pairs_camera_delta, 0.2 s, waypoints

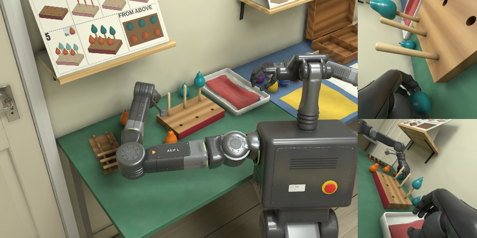R 333 -140 1708, -49 65 57, -86 -44 -25, 26, tips 15 26 125, 21 67 126, 4 68 125, -12 68 122, -27 69 109. L -139 -46 1710, -44 48 76, -60 48 -64, 43, tips 15 -17 124, 21 -74 125, 4 -75 125, -13 -69 121, -28 -90 109. Base. Camera 1083, 0 -78 -62

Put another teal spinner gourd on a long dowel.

R: position x=+0 y=+0 z=+0 grip=+1 thumb thumb_x=+0 thumb_y=+0 thumb_z=+0 index index_x=+0 index_y=+1 index_z=+0 middle middle_x=+0 middle_y=+0 middle_z=+0 ring ring_x=+0 ring_y=+0 ring_z=+0 little little_x=+0 little_y=+0 little_z=+0 | L: position x=-11 y=+0 z=-33 rotation rx=-0.1 ry=-1.6 rz=-1.3 grip=-15 thumb thumb_x=+1 thumb_y=-11 thumb_z=-2 index index_x=+0 index_y=+6 index_z=-1 middle middle_x=+0 middle_y=+5 middle_z=-1 ring ring_x=+0 ring_y=-1 ring_z=+0 little little_x=+0 little_y=+0 little_z=+0 | base forward=+0 left=+0 turn_left=+0.0
